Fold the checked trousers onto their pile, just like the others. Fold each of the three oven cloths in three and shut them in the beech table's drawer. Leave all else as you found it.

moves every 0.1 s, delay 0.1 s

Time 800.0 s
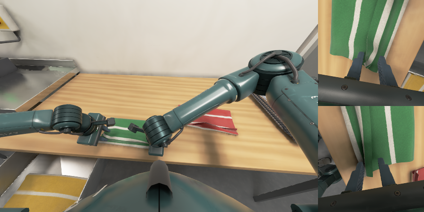C543 R500611310499594533509467594034e567531311 L442610319507594532491533406035e373540267 E500543

R500501498488502502500 L500501495488502502500
R500503498490501501500 L500501497490502501500
R500504499494501500500 L500504498493501500500
R500505499496501500500 L500506499496500501500
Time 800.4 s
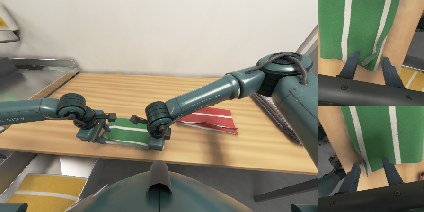C543 R500611309498599516513485598046e571532311 L442609317506599515487516402047e376537272 E500543

R500505500 L500506500
R500504501 L500504500
hold
R500501500 L500501500
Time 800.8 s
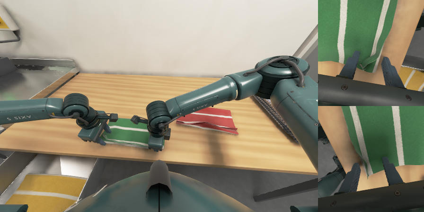C543 R500613309498599512514488598046e571534311 L442611317505599512487512402047e377537274 E500543

hold
hold
L500500500499500500500
R501504500497499501500 L499504501497500500500
R501507501495499501500 L499507502495500500500
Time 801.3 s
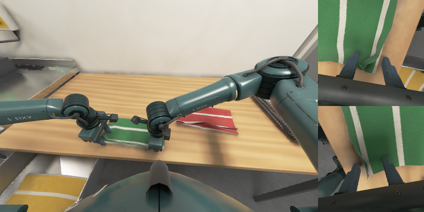C543 R500613309498599512514488598046e571534311 L442612317505599511487512402047e377538274 E500543

R501507501496500501500 L500507501496500500500
R500503500 L500505500
L500503499
R500501500 L500503500
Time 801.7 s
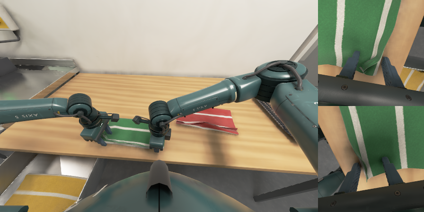C543 R500615309497600507513493599046e573537311 L442614317505600506487507401047e378538276 E500543

R500502501 L500503500
R500503501 L500504500
R499503501
hold
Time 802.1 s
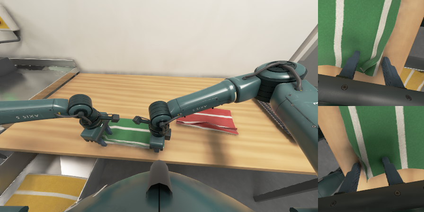C543 R500616309497600507513493599046e573537311 L442615317505600506487507401047e378539276 E500543

L500503500
hold
hold
R500503501500500500500 L500503500499501500500
R500503501498500501500 L500503500497501500500
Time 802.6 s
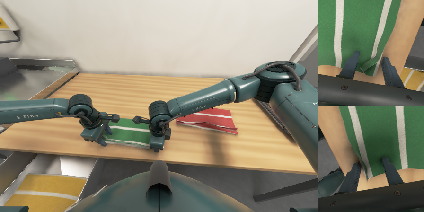C543 R500616309497600507513494599046e573537311 L442615317505600506487507401047e378538276 E500543

R500502501 L500503500496500500500
hold
R500502500499500500500 L500503500499500500500
hold
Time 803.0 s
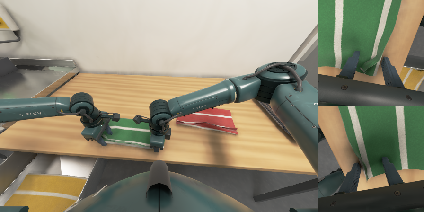C543 R500616309496600505513496599046e573537311 L442615317505600503487503401046e379538277 E500543

R500503500
hold
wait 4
R500503501500500500496 L500503500500500500496
R500502502 L500503501
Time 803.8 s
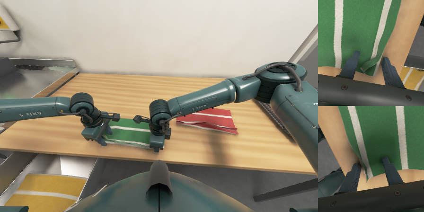C543 R500616309496600505513496599046e573537311 L442615317504600503487504401046e379538277 E500543

R500502502499500500496 L500503502499500500494
R500503502 L500503502499500500500
R500503502500500500495 L500504501500500500496
L500504502
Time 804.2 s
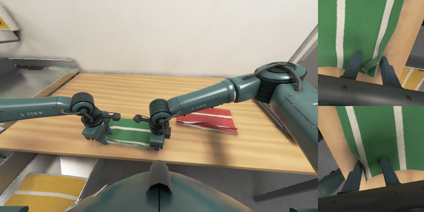C543 R500616310497600505513496599035e573537311 L442615318504600504487504401035e379538278 E500543

R500503502500500500497 L500503501500500499496
L500503502
R501502502500500500496 L500503502499500500496
R501503503 L500504502500500500500
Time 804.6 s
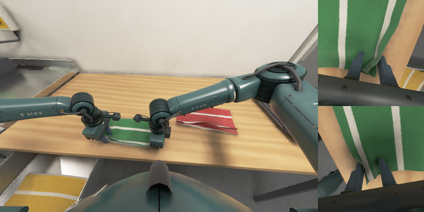C543 R500616311497600506513495599027e573537311 L442615319505600505487506401028e379538278 E500543

R501503503500500500496 L500504502500500500496
R501503503501500500500 L500503502
R501503502501500500496 L500503502500500500496
R501503503 L500504503
